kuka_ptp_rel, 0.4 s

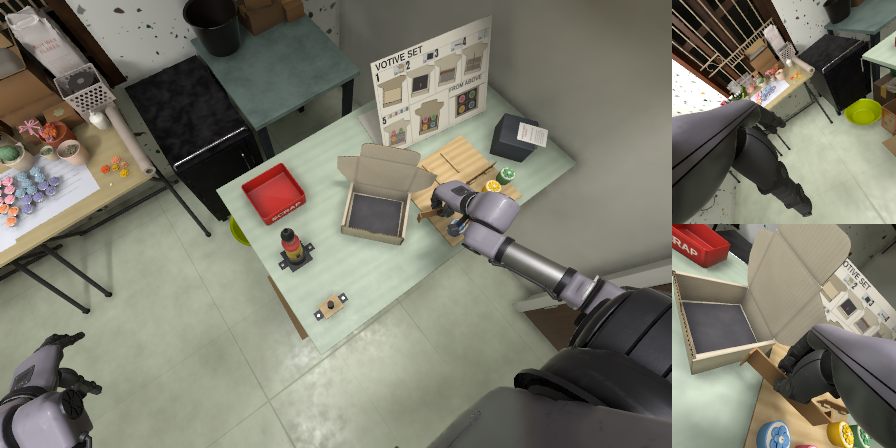R joints -33 39 104 10 -37 37, 318 -478 114, -1 -2 -100, 97 -22 -1, 0, tips 15 39 124, 21 54 125, 5 50 125, -12 43 56, -28 40 51. L joints 1 25 108 21 -70 8, 486 386 229, 0 0 -100, -100 0 0, 96, tips 15 12 123, 26 -105 124, 5 -106 125, -16 -106 122, -40 -102 103. Torso joints 643. Base. Camera 204 -34 930, 29 -22 -93, -60 -80 0

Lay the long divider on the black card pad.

R: PTP_REL {A1 15.00, A2 -22.82, A3 -2.05, A4 -19.76, A5 -14.39, A6 -0.27}
L: PTP_REL {A1 -0.09, A2 -0.10, A3 0.06, A4 -0.08, A5 0.00, A6 0.01}
